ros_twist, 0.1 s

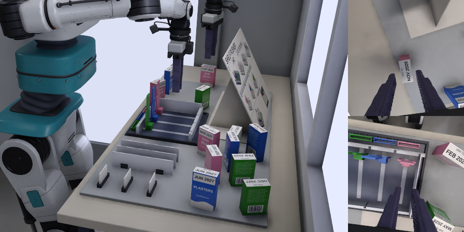R 411 102 119, 0 0 -100, 7 100 0, 22. L 495 436 147, 0 0 -100, -26 -97 0, 42. Base. Camera 584 -1228 632, -12 90 -42, 99 15 5

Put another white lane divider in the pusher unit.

right_twist: {linear: {x: -0.033, y: -0.269, z: 0.014}, angular: {x: 0.00, y: 0.00, z: 0.00}}
right_gripper: {position: 0.022}
left_twist: {linear: {x: 0.000, y: 0.000, z: 0.000}, angular: {x: 0.00, y: 0.00, z: 0.00}}
left_gripper: {position: 0.042}
cmd_vel: {linear: {x: 0.000, y: 0.000}, angular: {z: 0.00}}
